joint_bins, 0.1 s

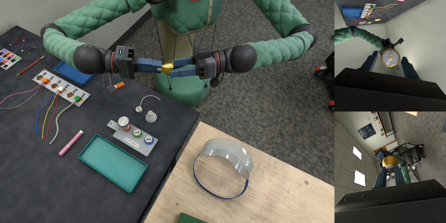R joints -12 78 31 118 146 -50 48, 621 -449 300, 43 89 -14, -23 -4 -97, 21. L joints 78 5 -68 92 -52 38 -70, 642 -404 294, -34 -93 -10, 85 -35 40, 66. Torso joints 485. Camera 1004 -575 725, -46 18 -87, 41 91 -2

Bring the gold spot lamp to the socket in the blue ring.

128 128 128 128 128 128 128 0 128 126 127 127 127 127 128 152 128
